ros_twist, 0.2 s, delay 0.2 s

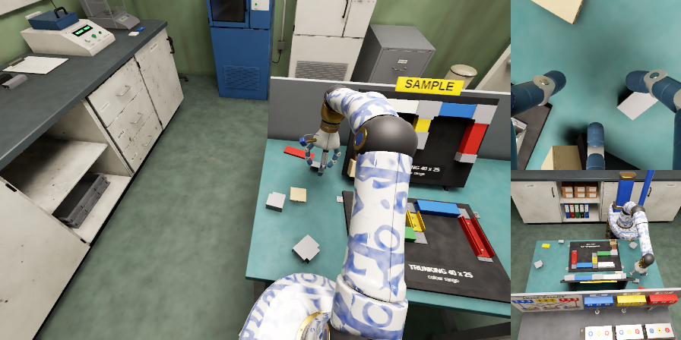R 597 -4 936, -20 0 -98, 98 -8 -20, 63, tips 0 -39 147, 34 20 146, -35 20 147. Base. Camera 18 161 1553, 65 8 -76, 12 -99 0

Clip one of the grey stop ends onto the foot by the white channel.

twist: {linear: {x: 0.035, y: 0.000, z: -0.050}, angular: {x: -0.02, y: 0.05, z: -0.13}}
gripper: {position: 0.063}
thumb: {thumb_x: 0.000, thumb_y: 0.000, thumb_z: 0.000}
index: {index_x: 0.000, index_y: 0.000, index_z: 0.000}
middle: {middle_x: 0.000, middle_y: 0.000, middle_z: 0.000}
cmd_vel: {linear: {x: 0.000, y: 0.000}, angular: {z: 0.00}}
